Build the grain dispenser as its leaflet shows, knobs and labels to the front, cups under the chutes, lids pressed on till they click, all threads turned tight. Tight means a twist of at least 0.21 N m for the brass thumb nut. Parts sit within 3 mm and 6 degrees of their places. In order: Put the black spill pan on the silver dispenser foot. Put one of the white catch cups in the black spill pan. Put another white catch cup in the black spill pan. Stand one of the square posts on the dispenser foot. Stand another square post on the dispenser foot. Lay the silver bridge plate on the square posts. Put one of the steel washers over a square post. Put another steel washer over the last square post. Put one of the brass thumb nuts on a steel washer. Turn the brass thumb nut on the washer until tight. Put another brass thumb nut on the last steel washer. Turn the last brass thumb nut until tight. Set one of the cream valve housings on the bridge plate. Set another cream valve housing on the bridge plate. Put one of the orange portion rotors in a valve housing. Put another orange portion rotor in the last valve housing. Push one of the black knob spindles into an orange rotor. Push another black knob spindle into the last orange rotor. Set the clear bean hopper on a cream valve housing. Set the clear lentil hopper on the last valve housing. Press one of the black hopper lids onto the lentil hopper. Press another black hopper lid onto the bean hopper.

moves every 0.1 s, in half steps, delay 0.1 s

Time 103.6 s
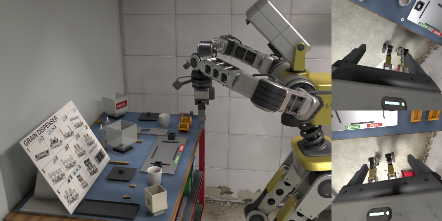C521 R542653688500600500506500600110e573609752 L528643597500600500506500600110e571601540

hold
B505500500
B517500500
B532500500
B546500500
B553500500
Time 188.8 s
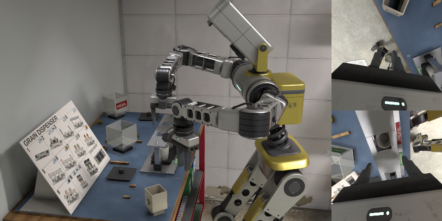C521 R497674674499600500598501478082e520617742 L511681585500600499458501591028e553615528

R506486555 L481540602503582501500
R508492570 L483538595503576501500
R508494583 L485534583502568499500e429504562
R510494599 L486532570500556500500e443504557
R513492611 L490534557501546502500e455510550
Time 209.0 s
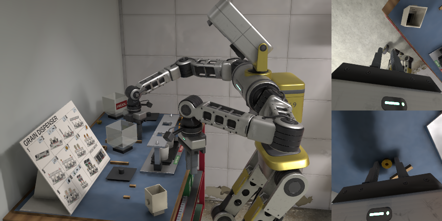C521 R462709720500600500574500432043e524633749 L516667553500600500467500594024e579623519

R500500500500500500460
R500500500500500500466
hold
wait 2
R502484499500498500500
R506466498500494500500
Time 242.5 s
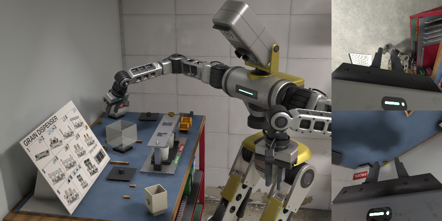C521 R430685739466587536428501431043e514629749 L575667525500600500424500565024e646624527

R440526583511516513500e462494469 Le501500502
R448522570511514511500
R457516555509512507500
R468520545507508506500
R472522534504506505500
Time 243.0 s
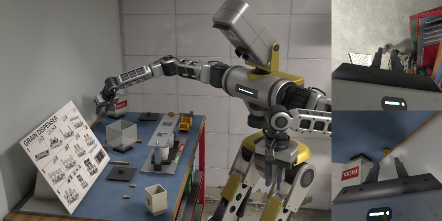C521 R415693763466579550418501443043e503630740 L575667525500600500424500565024e647624527

R476526531504506505500
R482528520503504503500
R489528511503502501500
R494518502
R497506499501500502500
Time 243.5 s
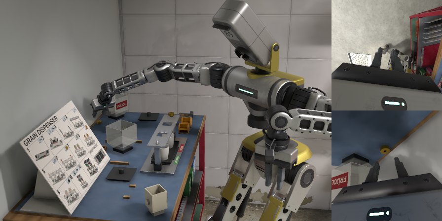C521 R411700769466577554416500446043e497634733 L575667525500600500424500565024e647624527

R499500498
hold
R500502500
R501516497
R501530497
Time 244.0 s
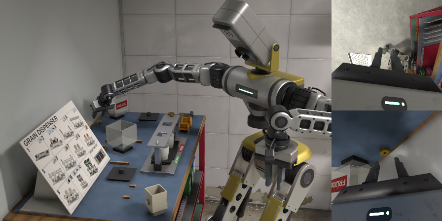C521 R411701769465577554416500446043e497634732 L575667525500600500424500565024e646624527

R499536498
R500534500
R500520500
hold
hold
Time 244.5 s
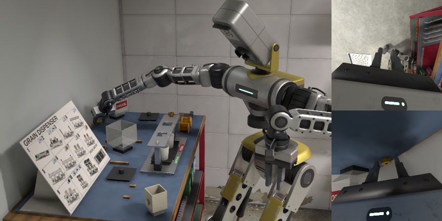C521 R411708769465577554416500446043e496638730 L575667525500600500424500565024e646624527

R499500498500500500460
R500500500500500500460
R500500500500500500474
R500500500
hold
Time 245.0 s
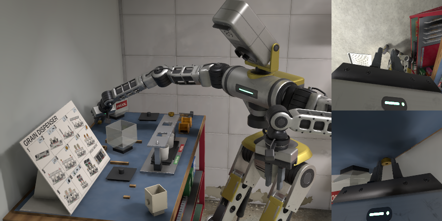C521 R411708769465577554416500446025e496638730 L575667525500600500424500565024e646624527

hold
R500486500
R500470500
R501446502
R500424500
R500406500
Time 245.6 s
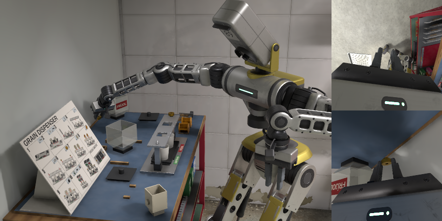C521 R411697769465577554416500446025e498632734 L575667525500600500424500565024e646624527

R500396500
R501402502
R500416500
R498440501
R498462501
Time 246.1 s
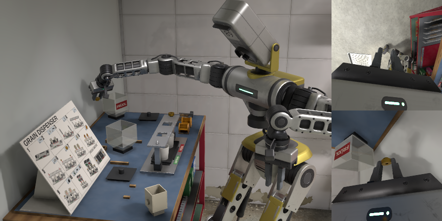C521 R411673769465577554416500446025e502626739 L575667525500600500424500565024e646624527

R500482500
R500494500
hold
hold
B500500499
B500500489
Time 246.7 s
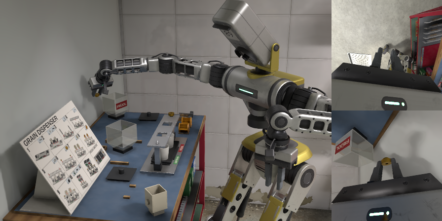C521 R411670769465577554416500446025e502626739 L575667525500600500424500565024e646624527

B500500473
R501502504 L498500501 B500500456
R502502506 B500500445
R503500503 L498500501 B500500440
B500500444
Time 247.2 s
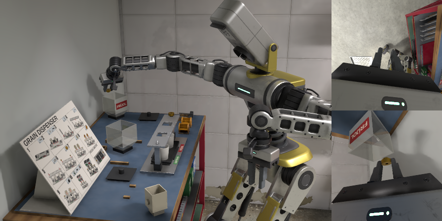C521 R427671791472577558410500457025e514626750 L560667528500600500432500574024e631623522

B500500454
B500500470
R497498497 L502500499
R496498495 L504500499
hold
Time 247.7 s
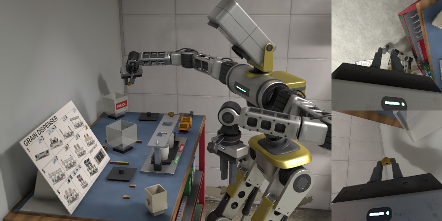C521 R449671814481577561405500470025e530626761 L543667535500600500444500583024e612623518

hold
R501502502
hold
hold
R500498500
R500484496500498500500
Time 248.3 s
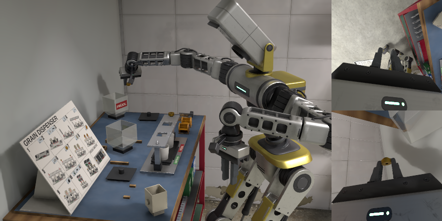C521 R448671813481577561405500470025e529626760 L544667535500600500443500582024e613624518

R500472489500494500500
R503470475500482500500
R506476459500472500500
R506486448500466500500
R505494442500462500500
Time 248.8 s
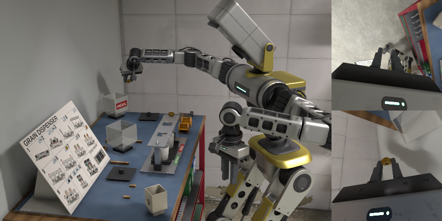C521 R449664806471576558411500455025e538626766 L544667535500600500443500582024e613624518

R508498426500452500500
R511500408500440500500
R514502387499428498500
R517504373497420499500
R520502368498418501500e553522510
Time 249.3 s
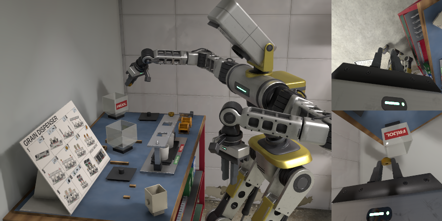C521 R452664781445576534448501415025e555631771 L544667535500600500443500582024e613624518

R522502367498418501500e543520507
R523504367499416498500e525512503
R525504366499416498500e509506501
R527502365497416499500e500504500
R530502366498416501500e484498498
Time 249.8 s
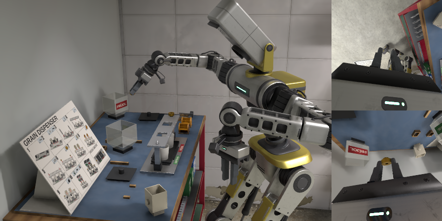C521 R457665749436577491515501401025e561634772 L544667535500600500443500582024e613624518

R532502367500416500500e471490496
R535502369499416498500e457486493
R536500370499416498500e442480488
R536502372497416499500e431476482
R537502374497416499500
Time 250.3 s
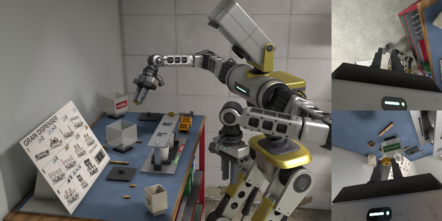C521 R466665713462577449581501441025e552631770 L544667535500600500443500582024e613624518

R538502376500418500500
R539502378500418500500
R540500382500418500500e397466435
R539500384500418500500e395468418
R538500387500418500500e397472400
